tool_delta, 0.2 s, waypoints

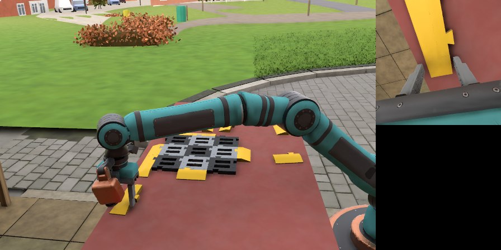R -221 581 883, 0 100 0, 98 0 -22, 58. Base. Camera 1407, -1 37 93, 100 4 0

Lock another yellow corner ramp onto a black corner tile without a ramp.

R501500515 B500500500
